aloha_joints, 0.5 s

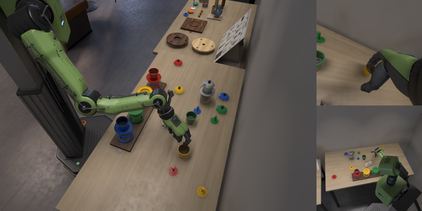R joints 23 26 77 -73 42, 584 -425 91, 0 0 -100, 68 -73 0, 67, tips 15 6 125, 24 88 126, 7 88 125, -10 40 66. Torso joints 785. Base. Camera 434 -897 900, 8 63 -77, 99 -13 0
[0.405, 0.454, 1.341, -1.279, 0.736, 0.69, 0.015, 0.006, 0.125, 0.024, 0.088, 0.126, 0.007, 0.088, 0.125, -0.010, 0.040, 0.066, 0.785, 0.000, 0.000, 0.000]

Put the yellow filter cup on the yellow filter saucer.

[0.401, 0.458, 1.345, -1.277, 0.739, 0.70, 0.015, 0.006, 0.125, 0.023, 0.088, 0.126, 0.007, 0.087, 0.125, -0.010, 0.041, 0.066, 0.785, -0.001, 0.000, -0.003]
